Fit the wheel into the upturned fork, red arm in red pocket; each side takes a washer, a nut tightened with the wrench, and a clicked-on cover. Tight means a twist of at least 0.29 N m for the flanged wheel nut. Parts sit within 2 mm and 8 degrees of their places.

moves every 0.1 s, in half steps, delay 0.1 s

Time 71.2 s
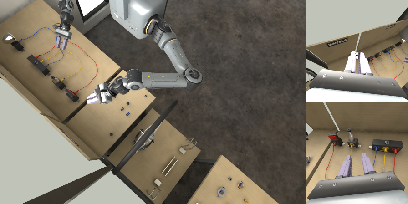C573 R365814436472558423406500534032e376730552 L442741319421558479475500597014e571710343

hold
hold
hold
L500502500
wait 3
B500502500
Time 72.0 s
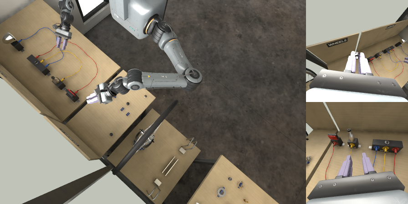C573 R365814436472558423406500534032e376730552 L442741319421558479475500597014e571710343

B500507500
B500515500
B500523500
L504500497 B500530500
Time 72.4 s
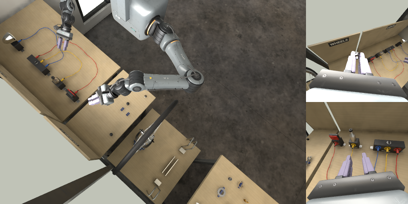C573 R368814433472558423406500534032e379730550 L445741316421558479474500597014e573710341

B500537500
B500544499
B500550499
B500554500
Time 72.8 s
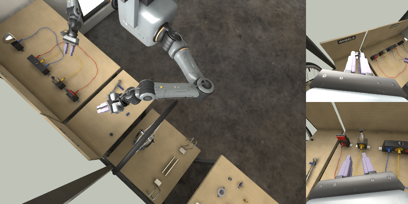C573 R381814422472558423406500534032e391730540 L459741305421558480475500597014e585710331

B500559500
B500563499
B500566499
B500568500
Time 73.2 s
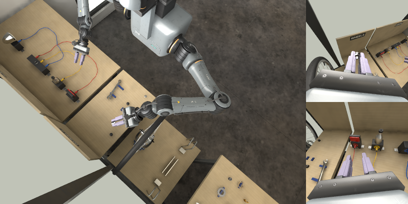C573 R402814405472558423406500534032e411730523 L479741288421558480475500597014e604710314

B500569500
B500570499
B500571499
B500569500
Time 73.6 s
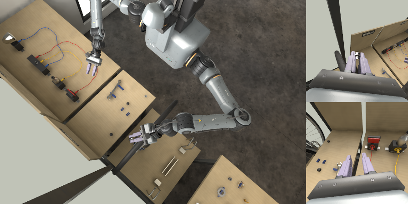C573 R425814385472558423406500534032e434730504 L502741268421558480475500597014e628710294

B500567500
B500564499
B500560499
B500556500
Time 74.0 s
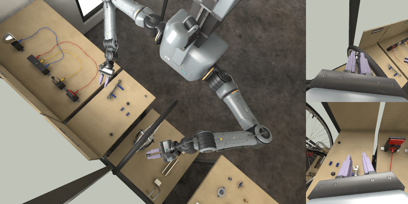C573 R448814366472558423406500535032e457730485 L524741249421558480475500597014e650710274

B500551500
B500545500
B500539500
B500532500
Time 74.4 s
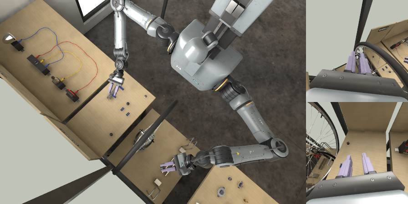C573 R464814352472558423406500535032e475730470 L541741235421558480475500597014e668710260

B500525499
B500518499
B500510500
hold
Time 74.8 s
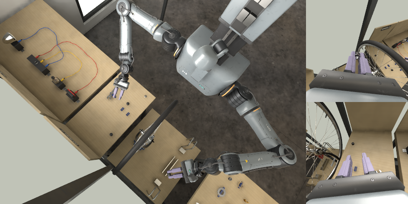C573 R472814346472558423406500535032e484730462 L548741228421558480475500597014e676710252

hold
R507506505506500499500 L500522510514498500500 B500500500
R522512508510500496500 L503544516528498497500
R530518511513500496500 L504564524540498497500
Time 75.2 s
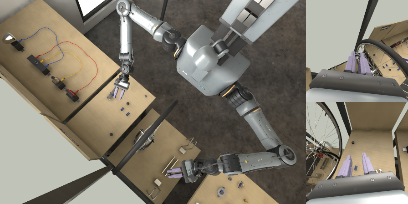C573 R473815346472560425406500535032e484730462 L548745230422560483474493596014e677710251

R533522515517500493500 L503580532550496496500
R539526516519500493500 L502590536556496495500
R546528519521500492500 L502592536558496496500
R550530520525500492500 L504592536558496496500
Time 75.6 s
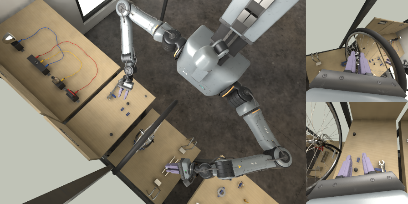C573 R481820349475570433406500535032e483730461 L549762237424565506471458586014e676716250

R553532523527500489500 L504590538560496496500e491530493
R555534523527500489500 L504588538560496496500
R555534523529500489500 L504588536558496494500
R557534523529500489500 L504590536558496494500
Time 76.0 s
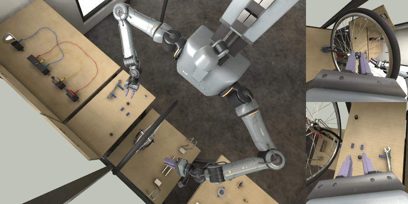C573 R493827354481584449406501535032e479731455 L550782245426559532466426558014e673723249

R555532523527500491500 L502586534558494496500
R557532527527500491500 L504586536558494496500
R555532527529500489500 L504584534558496496500
R555532525529500489500 L501584532558496496500
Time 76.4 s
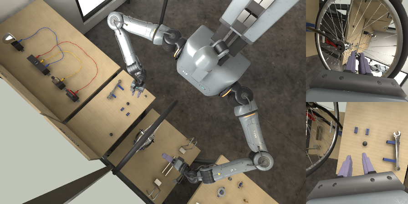C573 R506834360488594467406500535032e472733440 L551802253426542552462410519014e668735247

R555530523529502489500 L501584532558494494500
R553530525527502491500 L503584532558494494500
R551528524525500492500 L503582530558494496500
R546526521523500492500 L501580530556496496500
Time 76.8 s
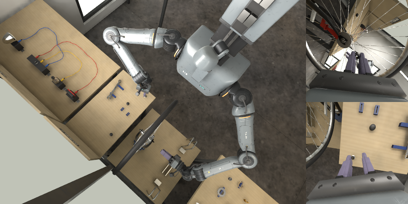C573 R517841365495599486406500535032e467738418 L551820260425519564458412477014e661753250

R538526518521500492500 L501576528550496496500
R526526512513500496500 L492564524532496497500
R515526508508500497500 L483552521514498500500
R507526503 L480536516506500499500
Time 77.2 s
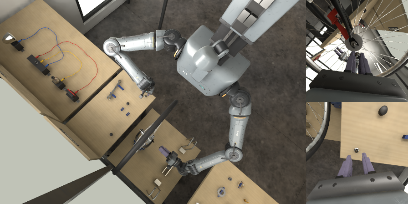C573 R525846368499600499406500535032e467743403 L551835265424500565457425450014e653772258

R502524500 L484520513
R500520500 L489508508
R500518500 L493502505
L494500503
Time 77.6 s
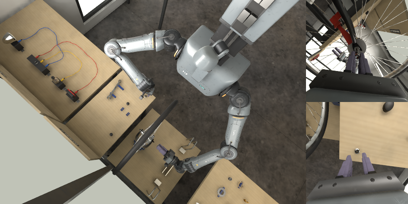C573 R525851369500600500406500535032e468746403 L548839268424500565456426449014e648777261

hold
R500500498
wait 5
L500498500
hold
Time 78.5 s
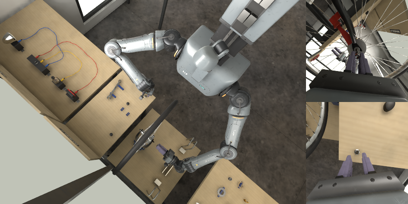C573 R525852368500600500406500535032e468747403 L547839268424500565456426449014e648777261

hold
hold
R500518502
R502536502
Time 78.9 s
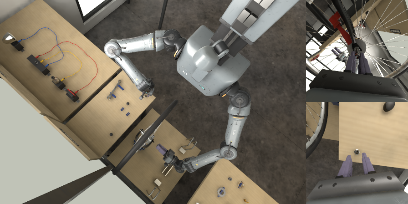C573 R525853368500600500406500535032e468747403 L547839268424500565456426449014e648777261

R502540502502500500500
R500534500
R500528500
R500524500
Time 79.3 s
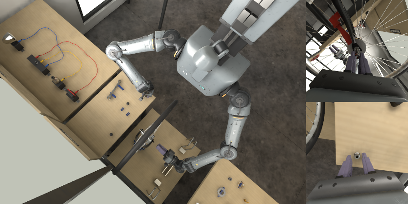C573 R525861369500600501406500535032e470751402 L547839268424500565456426449014e648777261

R500514500
hold
hold
hold
hold
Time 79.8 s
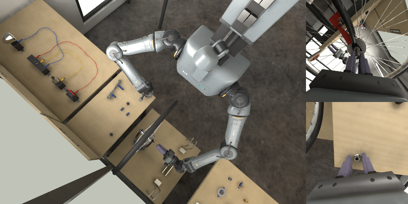C573 R525863369500600501406500535032e470753402 L547839268424500565456426449014e648777261

R500500500500500500468
hold
hold
hold
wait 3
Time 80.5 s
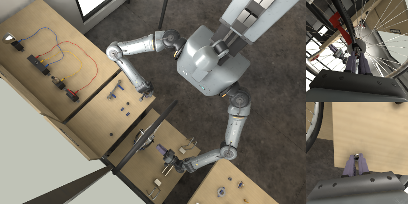C573 R525863369500600501406500535014e470753402 L547839268424500565456426449014e648777261

hold
R500486500
R500462500e492476499
R494452489490492504500e490468510
R487460470477478506500e492474536
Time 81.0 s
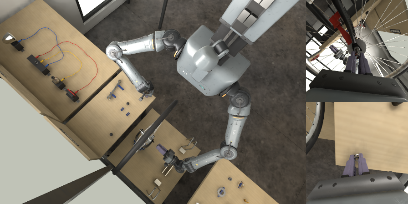C573 R525859369500600500406500535014e470751402 L547839268424500565456426449014e648777261

R482472456469468509500e496492574 L500500502
R481482448463464510500
R479488447459462511500
R476486445458462513500
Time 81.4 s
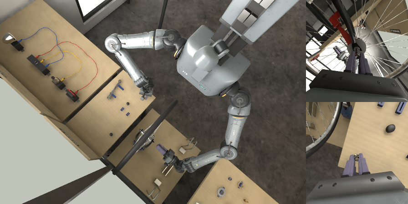C573 R522853360496598479401499515014e469747415 L547839268424500565456426449014e648776261

R478484445458462513500e515502577
R478484443456460514500e521514574
R476482443456458514500e520514557
R476480443454458514500
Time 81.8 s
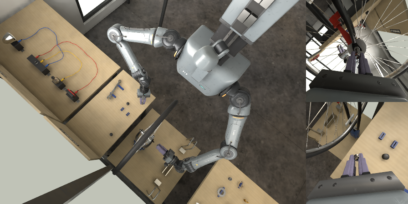C573 R517850348498586449401490487014e472748431 L547839268424500565456426449014e648777261

R478480443454458514500
R480480445454458514500
R483480446456458514500
R483480448456458514500
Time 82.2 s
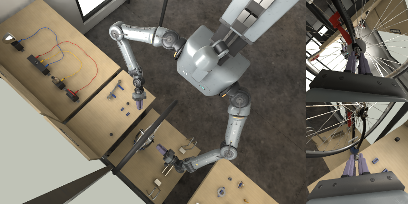C573 R512845336510565425412471463014e473749435 L547839268424500565456426449014e648777261

R483480448456458514500
R485480450456458514500
R486480452458458513500
R486480454458458513500
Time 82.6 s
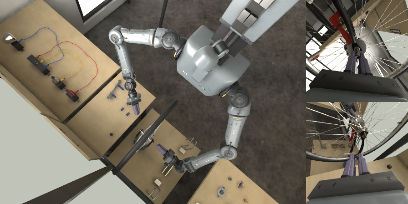C573 R509841324531539413430447452014e473753429 L547839268424500565456426449014e648777261

R486480454458458513500e500528427
R486482456458458513500e505534420
R486482456458458513500
R487484460460460513500
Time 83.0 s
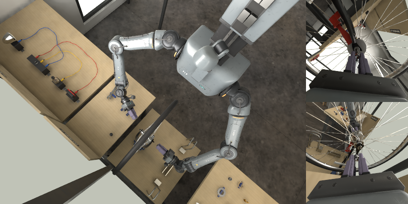C573 R505837314555516418453425454014e473759414 L547839268424500565456426449014e648777261

R490488463463464510500e536560425
R499508470473474507500e547564431
R512526474485486505500e550562447
R517530481e539544465
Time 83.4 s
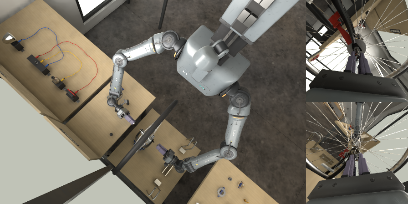C573 R503835306575501433471411466014e480772398 L547839268424500565456426449014e648777261

R516520487e525524478
R510510490e512510486
R507502491
R503500495500500500500
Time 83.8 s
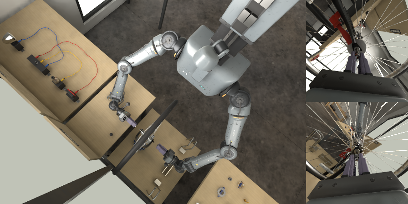C573 R507840303576500435472410467014e486778392 L547839268424500565456426449014e648777261

R500500500
hold
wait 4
L498500500
R504500497 L496500503
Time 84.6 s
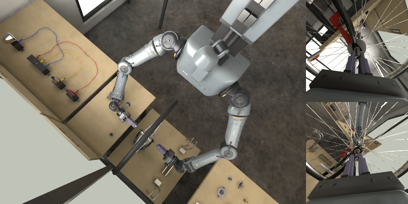C573 R507840302576500435472410467014e486778392 L547839268424500565456426449014e648777261

R507500493 L493500507
R509498492498498500500 L491502508498498500500
R509498492 L491502508
R509500492e506502487 L493500507
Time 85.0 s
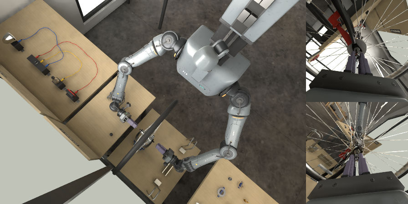C573 R508840301576500435473409468014e487778391 L546839270424500565457426449014e647777261

R511500492e508502485 L491500508
R509500490 L491500508
R507500493 L491500508
R509500494 L491500508
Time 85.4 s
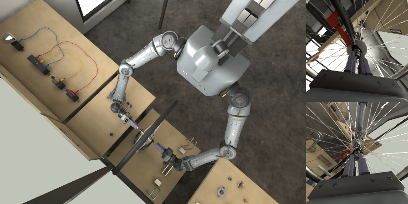C573 R510840299576500435473409468014e488779389 L544839271424500564457425449014e647777262

R509500492 L491500508
R509500492 L491500508
R509500492 L493500507
R509500492 L493500507
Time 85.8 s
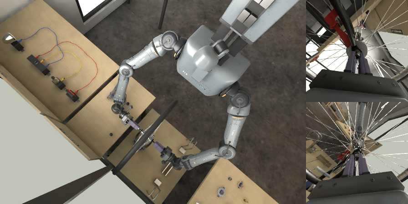C573 R512840298576500436473409468014e488779387 L542839273424500564457425449014e646778262

R509500492 L491500508
R509500492 L491500506
R507500493 L491500506
L495500505
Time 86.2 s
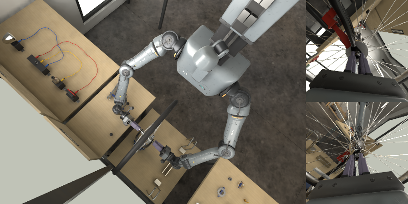C573 R514840296576500435473409468014e488779386 L540839274424500564457425449014e645778262

R500500500 L500500500
hold
hold
hold
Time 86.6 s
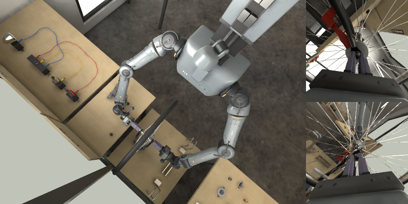C573 R514839296576500435473409468014e488779386 L540839275424500564457425449014e645778262

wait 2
R502500500534500472508 L498500500466500528508
R504500497568500444500 L496500503432500556500
R504500497578500436500 L494500503422500566500
R504500497578500434500 L494500503422500566500
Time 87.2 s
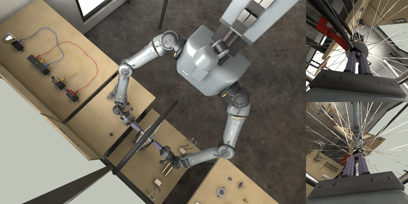C573 R514840296576500435455428447014e487778388 L540839275423500564475408470014e644778262

R504500499580500434500 L494500503420500566500
R504500499580500434500 L494500503420500566500
R504500497580500434500 L494500503420500566500
R504500497578500434500 L496500503420500566500
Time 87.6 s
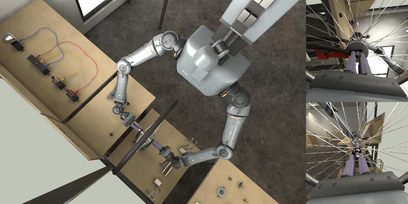C573 R515840296576501435436497424014e485776392 L540839275424500565524407528014e642777261

R504500497578502434500 L496500503420500566500
R504500497580502434500 L494500503420500566500
R504500497580500434500 L494500503420500566500
R502500498580500434500 L494500503420500566500
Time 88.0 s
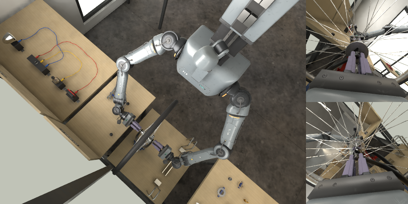C573 R515840296576500435453569445014e484777395 L540840275424500565559460570015e639776261

R502500498580500434500 L496500503420500566500
R502500498580500434500 L497500505420500566500
R502500498578502434500 L497500505420500566500
R502500498573502439500 L497500505425500561500
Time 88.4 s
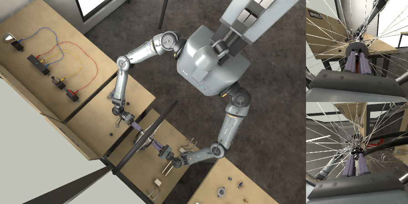C573 R515839296577500436498600498014e485778397 L540840275423500564560537571015e634777262

R502500498546500462500 L497498505454500538500
L497498505484502515500
R502500498504500497500
hold
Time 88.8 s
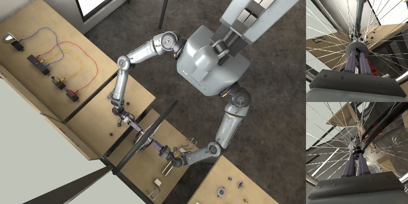C573 R515839296577500436527591532014e486780397 L540839275423500564543575551015e631778264

L497500505500500500500
hold
hold
R502500498498500502510 L497500505502500500510
R502500498498500502508 L497500505502500500508
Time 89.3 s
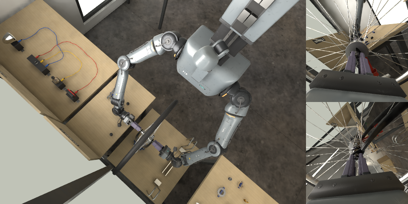C573 R515839296577500436527590533014e486779398 L540839275423500564543575551015e631778264

hold
hold
R500502500493502505500 L498500500505500495500
R498502500466500528500 L501500496534500472500
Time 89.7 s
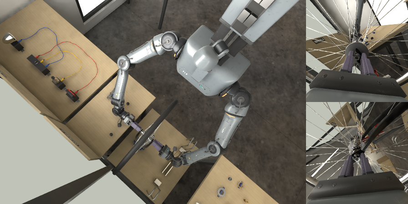C573 R515839296576500436526591532022e486779397 L539839276423500564543574552023e631779264

R496502503438500551500 L505500495564500446500
R494500501424500564500 L504500497576500436500
R498500502420500566500 L502500498578500434500
R498498500420500566500 L500500500578502434500
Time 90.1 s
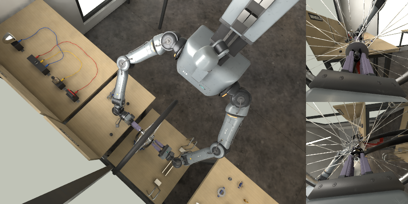C573 R514839296576500436488598486022e485778397 L540839275423500564563522575023e635777262

R500500500422500566500 L500500500578500434500
R500500500422500566500 L500500500578500434500
R500500500422500564500 L502500500580500434500
R500500500422500564500 L500500500578500434500
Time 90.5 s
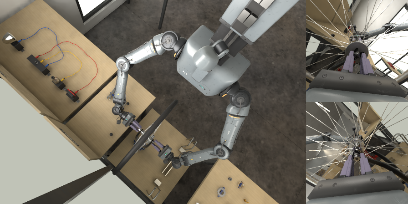C573 R514839296576501435446556437022e484777395 L540839275424500565555447564023e639776261

R502500500420500564500 L500500498578500434500
R502500500420500566500 L500500500578500436500
R500500500422500566500 L502500500578500434500
R500500500422500564500 L500500500578500434500
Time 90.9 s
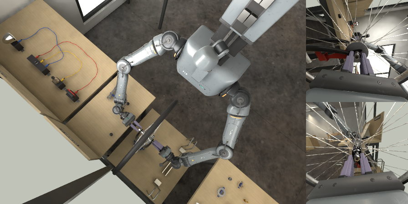C573 R514839296576500435437481425022e485776392 L540839275424500565515402517023e643777261

R500500498422500564500 L498500498578500434500
R500500500422500566500 L500500500578500434500
R500500500427500561500 L500500500573500439500
R500500500454500538500 L500500500544500462500
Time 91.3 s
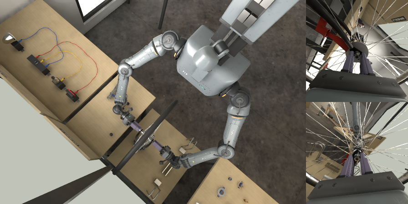C573 R514839296576500435463418456022e487777388 L540839275423500564466415459023e645778262

L500500502516500487500
hold
hold
R500500500500500500490 L500500498498500500490
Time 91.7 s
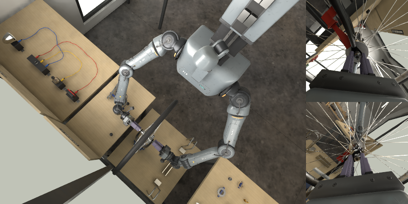C573 R514839296576500435473409468022e488778386 L540839275423500564457426448023e645779263

hold
hold
hold
R500500500507500495500 L500500500495500505500
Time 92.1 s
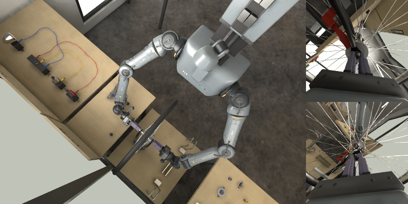C573 R514839296576500435473409468014e488778386 L540839275423500564457426449015e645779263

R500500500534500472500 L500500500466500528500
R500500500562500447500 L498500500436500554500
R500500500576500434500 L498500500424500564500
R500500500580500434500 L498500500422500566500
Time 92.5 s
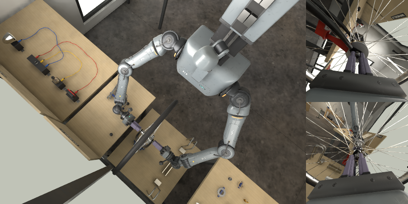C573 R514839296576500435451434443015e487777388 L540839275423500564481405477015e645778262

R500500500578500434500 L498500500420500566500
R500500500578500434500 L498500500420500566500
R500500500580500434500 L498500500422500564500
R500500500580500434500 L498500502422500564500
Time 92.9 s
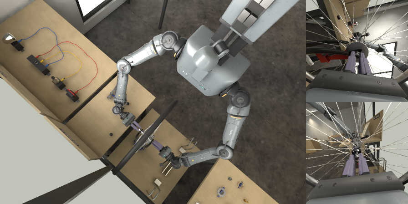C573 R514839296576500436436507424015e485777392 L540839275424500564530411535015e643777261

R502500500578500436500 L498500502422500566500e476498500
R502500498578500434500 L498500502420500566500
R502500498578502434500 L498500502420500566500
R502500498578502436500 L498500502422500566500
